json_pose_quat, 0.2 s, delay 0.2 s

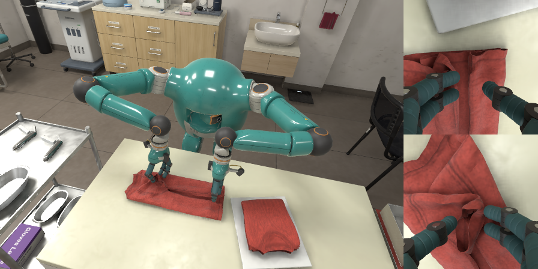R 457 -111 806, 13 -5 -99, -89 43 -14, 31, tips 0 -25 145, 12 23 147, -12 23 147. L 487 123 814, 25 -1 -97, 97 -1 25, 26, tips 0 22 146, 12 -21 147, -12 -21 147. Base. Camera 1024 155 1545, -75 -14 -64, -22 97 5
{"right": {"position": [0.457, -0.111, 0.806], "rotation": [0.042, -0.531, 0.844, -0.058], "gripper": 0.031, "thumb": [0.000, -0.025, 0.145], "index": [0.012, 0.023, 0.147], "middle": [-0.012, 0.023, 0.147]}, "left": {"position": [0.487, 0.123, 0.814], "rotation": [0.093, 0.705, 0.698, 0.085], "gripper": 0.026, "thumb": [0.000, 0.022, 0.146], "index": [0.012, -0.021, 0.147], "middle": [-0.012, -0.021, 0.147]}, "base": [0.000, 0.000, 0.000]}

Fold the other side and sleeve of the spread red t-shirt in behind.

{"right": {"position": [0.458, -0.111, 0.805], "rotation": [0.011, -0.536, 0.844, -0.015], "gripper": 0.033, "thumb": [0.000, -0.026, 0.145], "index": [0.012, 0.025, 0.147], "middle": [-0.012, 0.024, 0.147]}, "left": {"position": [0.483, 0.120, 0.831], "rotation": [0.026, 0.711, 0.703, 0.019]}}
